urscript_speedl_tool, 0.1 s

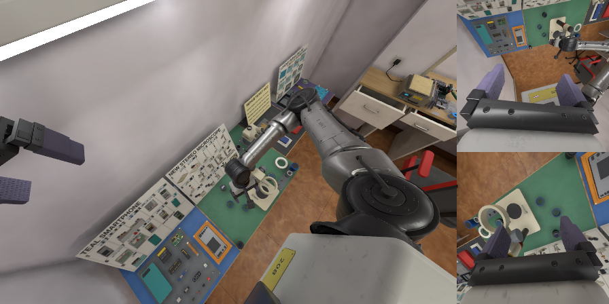R 78 689 148, 26 93 -25, -86 11 -49, 90. L -277 218 78, 27 96 6, 82 -26 51, 94. Base. Camera 971, 0 89 46, 100 0 0

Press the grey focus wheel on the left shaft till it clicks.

speedl(in_tool([-0.096, -0.226, 0.027, -0.12, -0.87, -0.79]), a=5) # right
rq_move(12) # right
speedl(in_tool([0.000, 0.000, 0.000, 0.00, 0.00, 0.00]), a=5) # left
rq_move(0) # left
set_base([0.000, 0.000, 0.00])
